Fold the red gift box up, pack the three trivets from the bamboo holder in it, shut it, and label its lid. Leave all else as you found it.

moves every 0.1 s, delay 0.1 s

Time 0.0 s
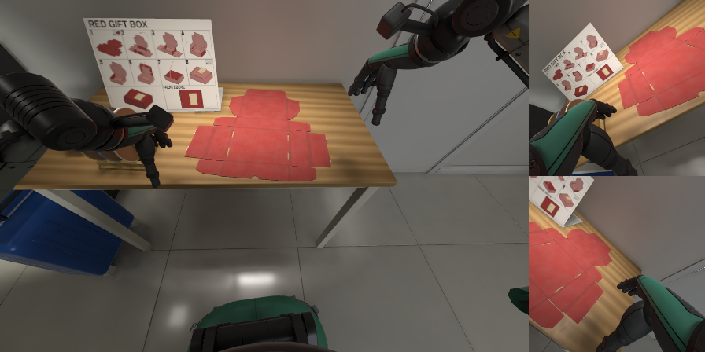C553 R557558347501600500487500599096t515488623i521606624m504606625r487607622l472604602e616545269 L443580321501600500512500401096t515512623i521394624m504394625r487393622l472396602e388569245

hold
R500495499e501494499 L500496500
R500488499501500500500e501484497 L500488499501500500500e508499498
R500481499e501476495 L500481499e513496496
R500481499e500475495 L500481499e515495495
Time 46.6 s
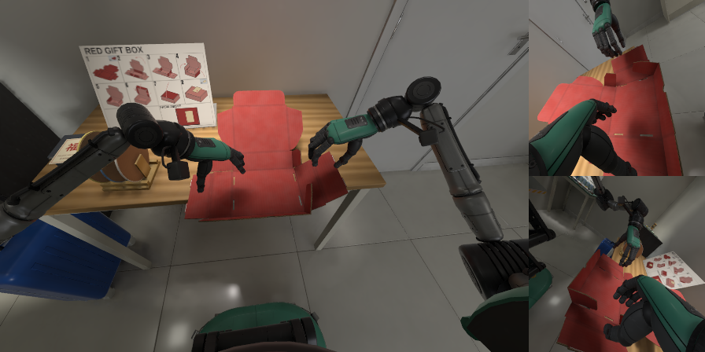C551 R536587334488599500401488499046t515516624i521578625m504577625r487578622l472580609e595579272 L472593324500600501422501437096t515512623i521394624m504394625r488394622l472398604e390567254

R449518507500497492500 L490503486499482500500
R455530507500498494500 L495505487500482500500
R465541505501498495500 L500507488500481501500
R474547504 L503508488500481501500
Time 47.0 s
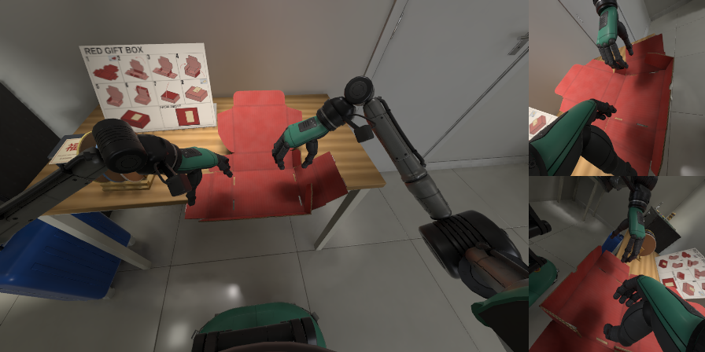C551 R517595336500600500400500495046t515516624i521578625m504577625r487578622l472580609e584580279 L468595318500600501442501419096t515512623i521394624m504394625r488394622l472396602e387568249

R485551502 L505508488500481500500
R493551500500500500500 L505508488500481500500
R498540499 L504508489500481500500
R499526499 L504509489500482500500
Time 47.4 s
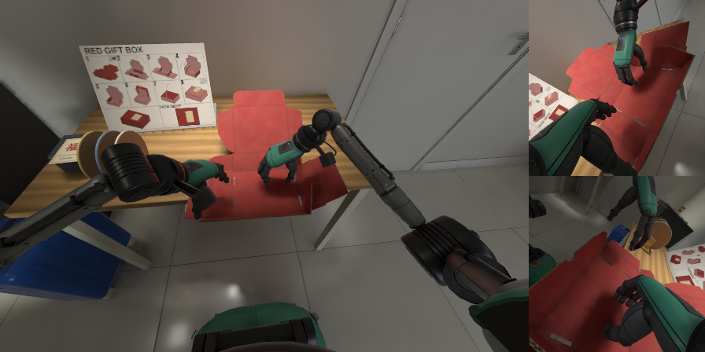C551 R511613337502600500400502494046t515516624i521578625m504577625r487578622l472580609e581584277 L469598314500600500463501407096t515512623i521394624m504394625r488394622l472395602e389571248

R500513499 L504517490500484500500
Rm500502501 L503527495500486501500
Ri500502501 L501534507499491501500e507511498
L499533517
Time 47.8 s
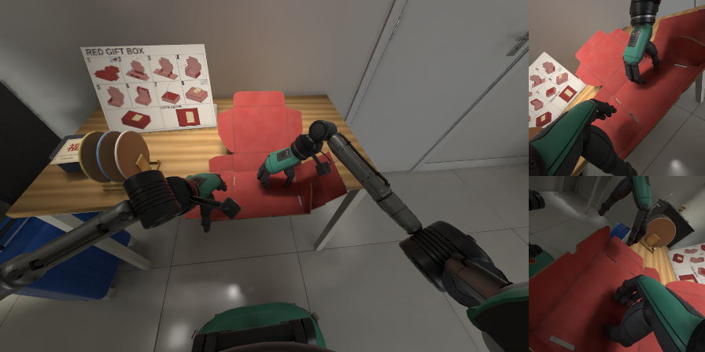C551 R510617338501600501400501494045t515516624i521576625m504576625r487578622l472580609e580585277 L471605311500600501486501401096t515512623i521394624m504394625r488394622l472395602e393577248

Ri500503501m500503501 L499520515
L499508506
Ri500504501m500504501
hold
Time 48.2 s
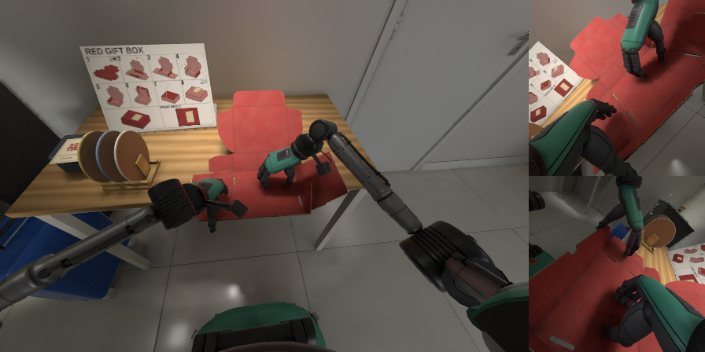C551 R510617338500600501400501494045t515516624i521576625m504576625r487578622l472580609e581585276 L470613315500600500489500401096t515513623i521394624m504394625r488394622l472395602e394578247

L500500502
Ri500504502
Rt500500501i500505502m500504502 L500500503
L500500504
Ri500506501
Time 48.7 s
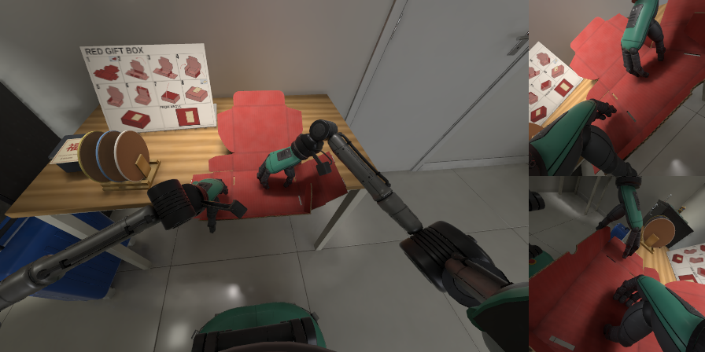C551 R510617338500600501400500494046t515516625i521576626m504578626r487578622l472580609e581585276 L470613315500600500489500401096t515513623i521394624m504394625r488394622l472395602e394578248

Lt501499501
Ri500507501
Ri500507500m499502500
Lt501497501
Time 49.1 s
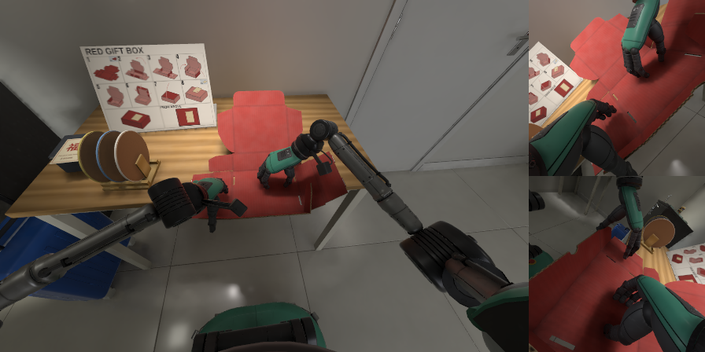C551 R510617338500600501400500494045t515516625i521576626m504579626r487578622l472580609e581585276 L470613315500600500489500401096t515514622i521394624m504394625r488394622l472395602e394578248

Rt500499499i500508500 Lt501496501
hold
Rm500501501 L499497513
R501513500 L498492527500501500500t500496502
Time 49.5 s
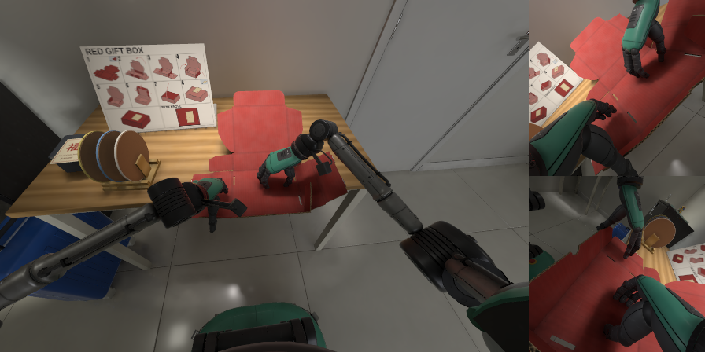C551 R510617338500600501400500494046t515516624i521576625m504579625r487578622l472580609e581585276 L470613316500600500489500401096t515514622i521394624m504394625r488394622l472395602e394578249

Rm500500501 L502489537
Ri500508501 L509489538500499499500
Ri500509501 L520491533500496499500t500498501
Rt500499501 L529495526501493500500
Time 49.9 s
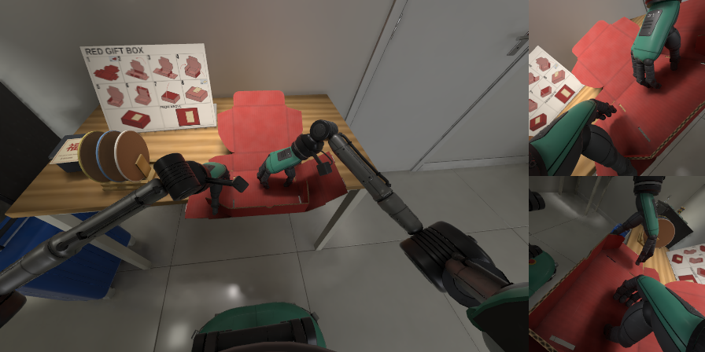C551 R511617338500600501400500494046t515516624i521576625m504579625r487578622l472580609e581585276 L472608329500600500489500401096t515511623i521394624m504394625r488394622l472395602e402579258

L534502515501491500500e535507525
Ri500510501m500500501 L535507503500489500500e534508518
L531512492500489500500t502500500
Rm500499501 L524514484500492500500
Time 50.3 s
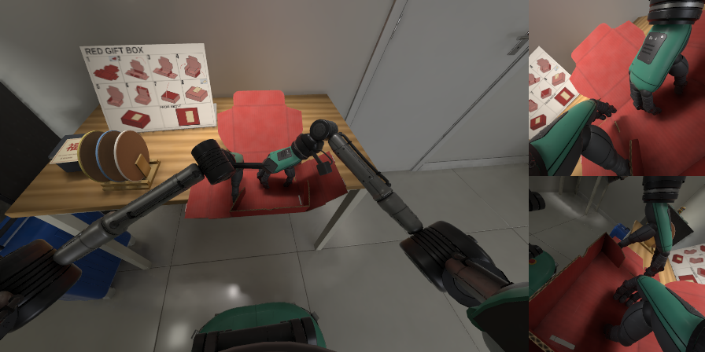C551 R511617338500600501400500494046t515516625i521576625m504579625r487578622l472580609e581585276 L486609333500600500502500400096t514510624i521394624m504394625r488394622l472395602e415582266

Ri500510500 L500506489500499500500t503502500
L471490502500507500500t502497501i500504501m500501500r500501500l500501500
Ri500510500 L450488510500511498500t500497501i500505501m500505500r500505500l500503502
Rm499498501 L443498510500511496500t499496501i500505501
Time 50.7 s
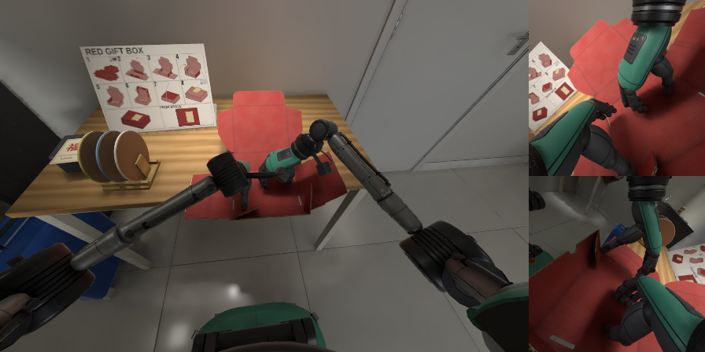C551 R510617338500600501400500494049t515516625i521582625m504578625r487578622l472580609e580585276 L482609330500600500501500400096t516509624i521397625m504394625r488394622l472397603e407581261

Rt500503500i500503500m500499500 L442506512498510494500t499496500i500505500m500505500e452480470
Rt500509499i500497500m500498500 L444507516497510493500m500505500r500503499l500503501
Rt501515498i500493500m500496500 L446506524495510492500t499499500i500501500m500501500r500504500l500504502
Rt501517497i500491499m500495499 L449504531494509492500t500487501i500507501m500504500r500507500l500506503
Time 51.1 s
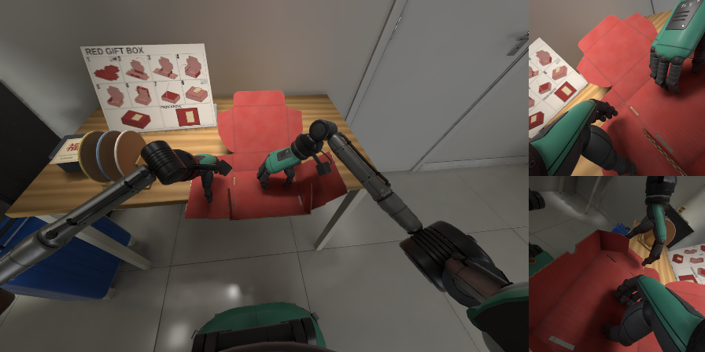C551 R510617338500600501400501494049t515516625i521582625m504578625r487578622l472580609e581585276 L460611335508600497485498401087t516504625i521403625m504401625r488400622l472400605e392573251

Rt501514497 L458500543493507493500t500497500i500504500r500503500l500497499
Rt500502500i500492500m500498500 L473499552491505495500t500499499i500504500m500505500r500504500l500501500
Rt499485502i500498501m500503501 L498499549491503498500t500501499i500502500m500505500r500504500l500504502
Rm500505501 L521499538492502500500t500498500i500503500m500506500r500505500
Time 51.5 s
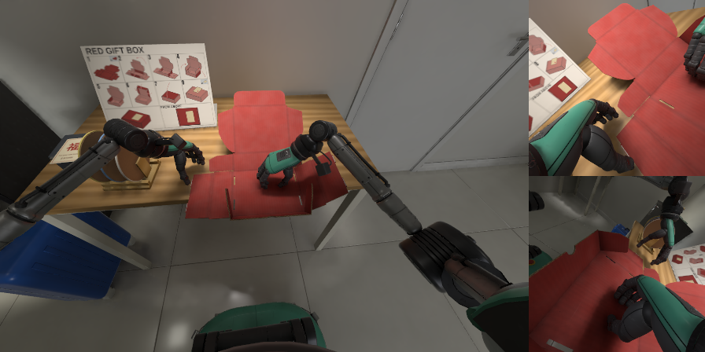C551 R510617338499600501400499494031t516530622i521579624m504574624r487578622l472580609e581586276 L445611352517597484476489404078t515500625i521408626m504405625r488406622l472403606e397569262

Rt499485502i500498501 L532499511495501502500t500496500i500504500m500505500r500504500l500505502
Rt499486502i500497501m500504501 L530497483500500503500t500495500i500503500m500505500r500505500l500505502
Rt499487501i500496501 L528493467506500506500t500497500i500504500m500505500r500505500
Rt499486501m499502501 L531488466510501510500t500496500i501500500m500506500r500505500l500506501
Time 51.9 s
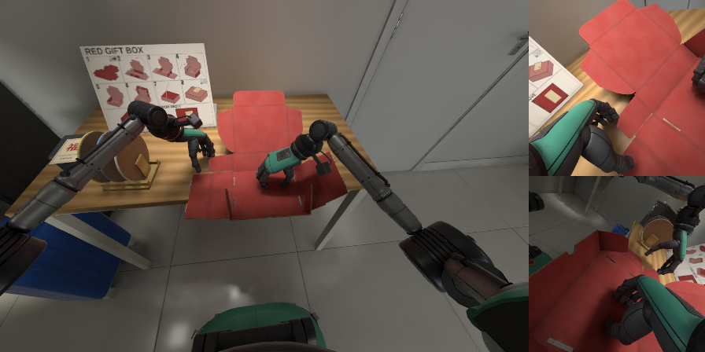C551 R510617338499600501400499494042t516521624i521580625m504578625r487578622l472580609e580585276 L456609353514597480475484404068t515495625i520411626m504412625r488412622l472410609e400570265

Rt499488501i499496501 L539488475512500511500t500491500m500510500r500509500l500510500e500502498
L546492485511496511500t500490500m500506500r500506500l500509499
Ri500496500 L549500496509493508500t500490500m500505500r500505500l500502499
Rt500498500i500495499 L549507506506490505500t500497500m500505500r500505500l500504500
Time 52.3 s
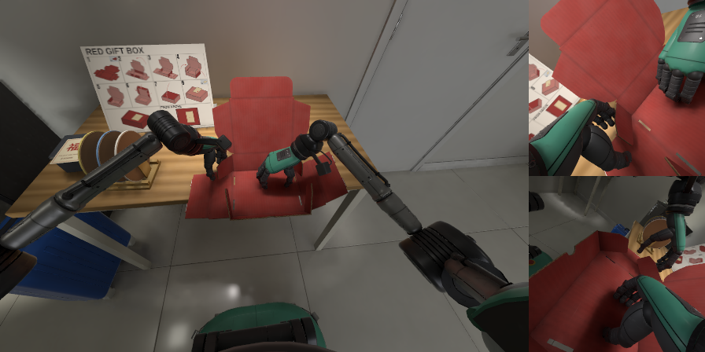C551 R510617338499600501400499494053t515510625i521579626m503579626r487578622l472580609e581586276 L471605345500600497480497402055t515486625i521411625m504421625r488420622l472421609e405573267

Rt500499500 L541516514503489502500t500497500m500505500r500505500l500504500
Rt500501500m501500500 L532521520501490501500t500497500i500499500m500505500r500505500
Rt500502500i500494500 L515510517500499500500t500496500
Rt500503500 L500489509500511499500t500493499i500504500m500502499r500499500l500498500
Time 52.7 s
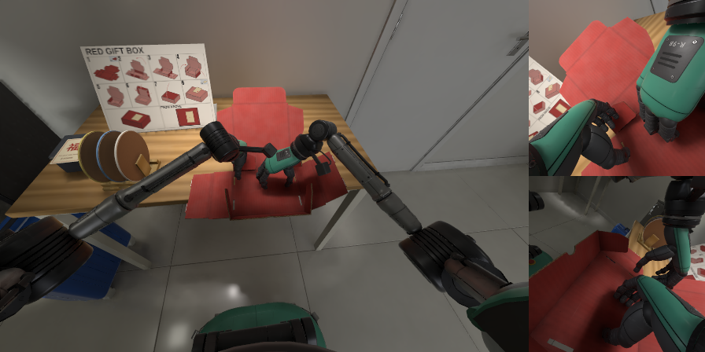C551 R510617338500600501400500494054t515510625i521580625m504579625r487578622l472580609e580585276 L486611350497600500493500400047t515481625i521411626m504427625r488426622l472425609e418576273

Rt500504500i500493500 L489473504500518499500t501479495i500513500m500506499r500499500l500499500
Rt500504500m500499501 L487469501500520499500t503465487i500522498m500510497e477483500
Rt500505500i500492500 L487469501499520498500t504463484i500524496m500511497r500502500l500502500
Rt500507499m500498500 L487470501499520498500t499518504i500503500m500495501
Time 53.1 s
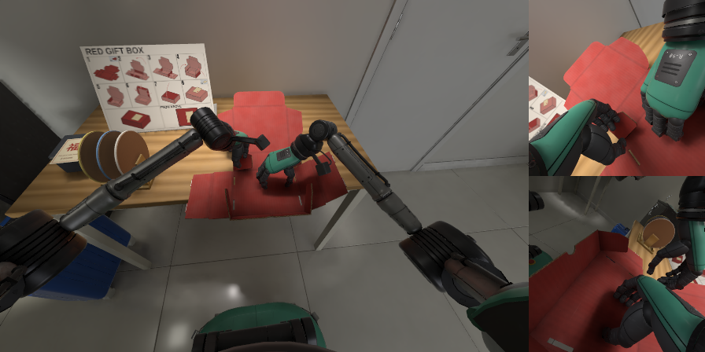C551 R510617338500600501400500494053t515511625i521580626m504579625r487578622l472580609e581585276 L482600351498600501469500405007t517454617i521429625m504435623r488425622l472424609e410569273

Ri499491499 L489475502499520498500
Rt500508499 L490483501499520499500t497531510
Rt500506500m500498500 L492491501499520498500m500497501
Ri500491499 L494496501500519498500
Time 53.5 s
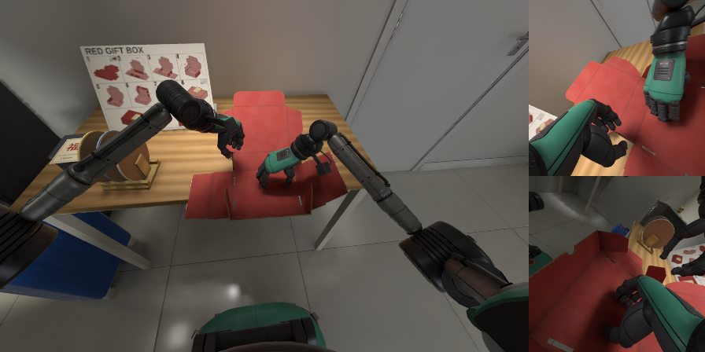C551 R510617338499600501400499494049t515514624i521579625m504579625r487578622l472580609e581585276 L477591350500600501444501417034t515477624i521428625m504428625r488427622l472425609e405565273

Ri500490499 L494499502500519498500
Rt500506500m500497500 L494500502500520498500
L494500502500520498500
Rt500506500 L494500501500520498500t500497500i500501500m500501500r500502500l500502500
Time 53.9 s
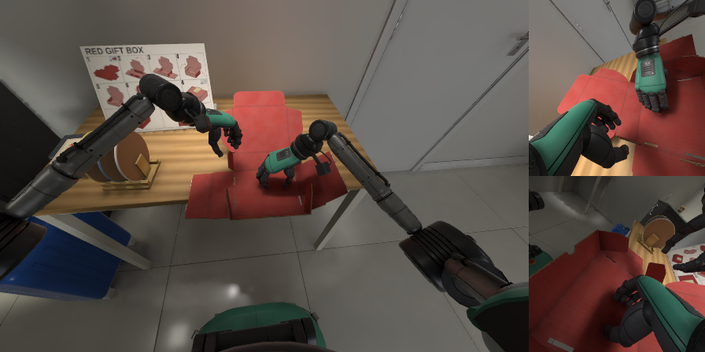C551 R510617338500600501400500494046t515515624i521575625m504579625r487578622l472580609e581585276 L475590350503600500425503434036t515479624i521428625m504428625r488427622l472425609e404565272

Ri500496500m500496501 L494501501498519498500r500504500l500504500
L495504502496519498500t501486497i500506499m500504499
Ri500497500 L497509504492516498500t500498500i500503500m500503500
Rt500506500i500498500 L499515506487513498500t501492498i500504499m500503499
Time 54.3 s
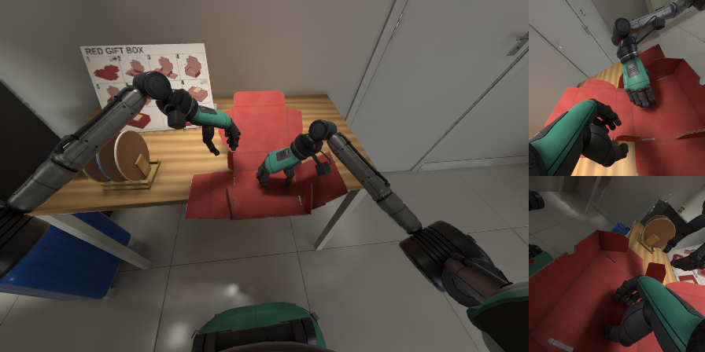C551 R510617338500600501400500494045t515516624i521574625m504579625r487578622l472580609e581585276 L473591350506600497410504456029t515474624i521430625m504429625r488430622l472428609e406564274

Ri500499500m500495500 L500520507484510498500t499505501i500499500m500500501
L500522507482509499500i500499501
Ri499500500 L500521507483508499500
Ri500501500 L500519507485507499500
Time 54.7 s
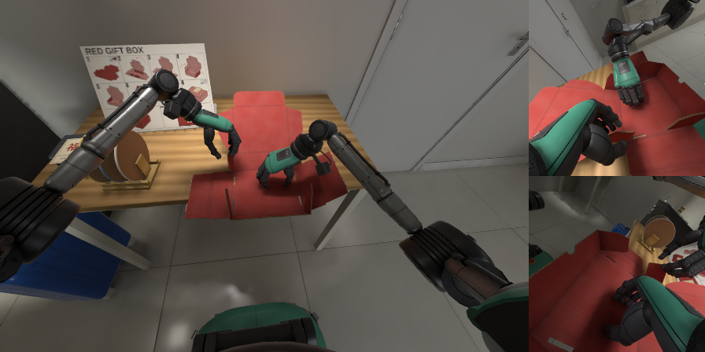C551 R510617338500600501400500494045t515516625i521575625m504578625r487578622l472580609e581585276 L472599351506596472404499473028t515474624i521431625m504431626r488431622l472429609e420560284

L500516506487506499500t500501500m500501499
Ri500501500
Rt500504499i500501500 L500504502
Ri500502500
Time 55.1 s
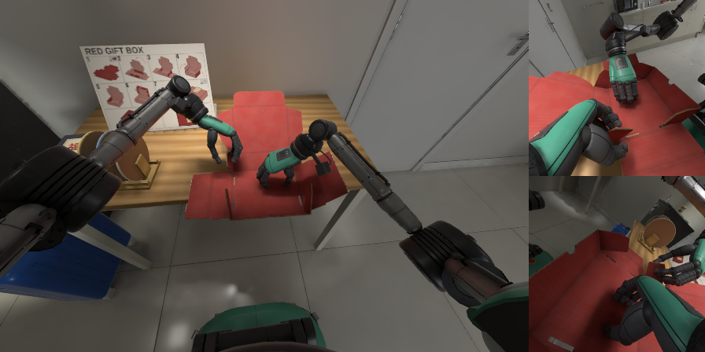C551 R510617338501600501400501494044t515517625i521576625m504578625r487578622l472580609e580585276 L473603352505591459402497481028t515475624i521431626m504432625r488431622l472429609e431554289

hold
Ri500503501m500496501
Rt500504500
hold
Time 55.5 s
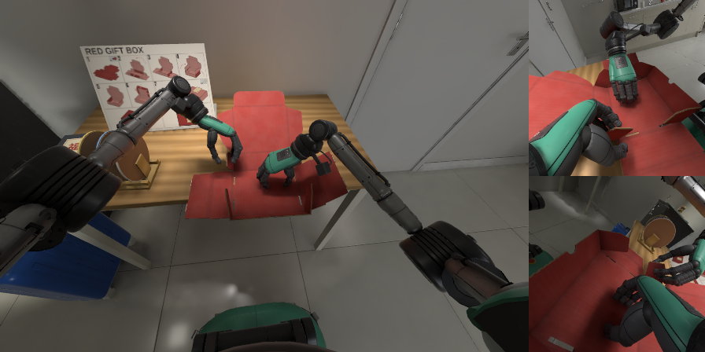C551 R510617338500600501400500494044t515517624i521575625m504578625r487578622l472580609e581585276 L472603352505591459402496480029t515475624i521431626m504432625r488431622l472429609e431555289

Rt500503500i500504501 L500502501
hold
Rt500502500i500505501
hold
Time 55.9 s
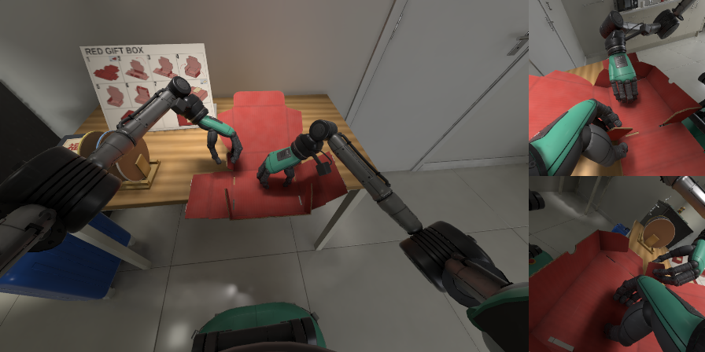C551 R510617338500600501400500494044t515517624i521575625m504578625r487578622l472580609e581585276 L472604352505591459402496480029t515475624i521431626m504432625r488431622l472429609e431555289

Ri500506500 Li500503499r500501500l500501500
L504501501t500496500i500507499m500504500r500505500l500505500
Rt500501500i500507500 L508501500r500505500
Ri500505501 L512502499t500496500i500504500m500504500r500505500l501505500
L512502499499500501500t500496500i500503500m500504500r500505500l501505500
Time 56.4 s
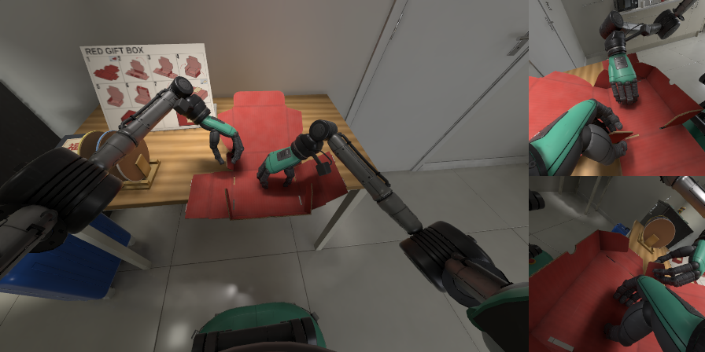C551 R510617338500600501400500494046t515517624i521578625m504578625r487578622l472580609e581585276 L475604351505591459402496480020t515471624i521438625m504436625r488436622l472434609e431556289

Rt500501500 L510502500499498503500i500503500m500504500r500505500l500505500
L508502501499496505500t500496500i500504500m500504500r500505500l500505500
Rt501500500 L506502502499494506500t500496500i500504500m500504500r500506500l500505500
L506502503499493507500t500496500i500504500m500504500r500506500l500505500
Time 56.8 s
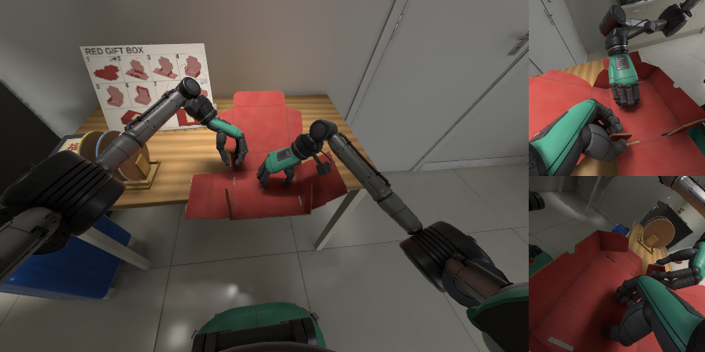C551 R510617338499600501400500494046t515517624i521578626m504578626r487578622l472580609e581585276 L479604351502591458404490475011t515467624i521442625m504441625r488443622l472440609e432556289

L506502503500492508500t500496500i500504500m500504500r500506500l500505500
Rt500500501i500503501m500497500 L506502503500492508500t500496500i500504500m500504500l500505500
Rt500499501i500503500 L505503500504493508500t500501500i500504500m500504500r500500499
L505505494509494507500i500504500m500505500r500500499l501500500e473511489
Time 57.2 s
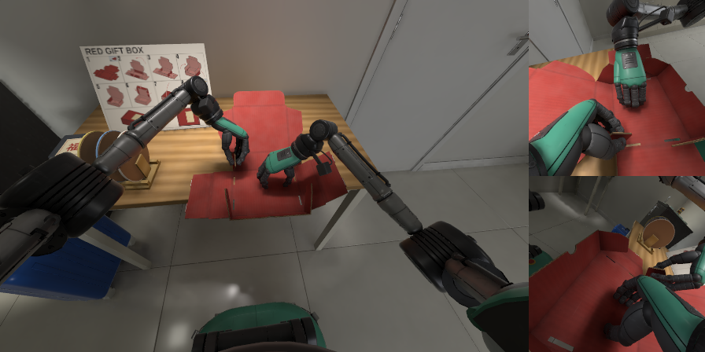C551 R510617338500600501400500494044t515518625i521579626m504576626r487578622l472580609e580585276 L481604351496591459408480465005t515466625i521446625m504446625r487446622l472445610e429558288

L504507490514494506500t500494499i500501500m500500499r500502499l501502499
Rt500497500 L504509487516494505500t502477492i500508496m500503498r500503499
Ri500502500m501500500 L504509487518495505500t505462483i499516492m500506496r501505498
Ri500502500 L504510488518495505500t506458476i499518490m501510495r501507497l500503499
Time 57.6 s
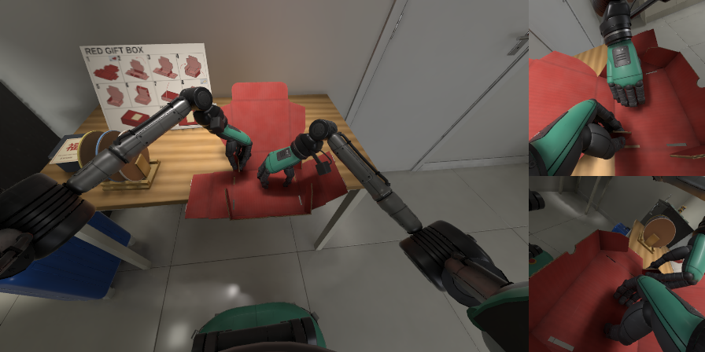C551 R510617338500600501400501494044t515517625i521579625m504575625r487578622l472580609e581585277 L482606348491597477412482455000t515463624i521450624m504447624r487446622l473444609e419562282

Rt500497500m500501500 L503510489518495504500t506461477i499519490
R502513499i500501501m500501500 L501510491518496503500t507461477i500521489m501511495l500504499
Rt500496500i499500501 L500511492518496502500m500511494
Rt500496501m500502501 L500511492518496502500
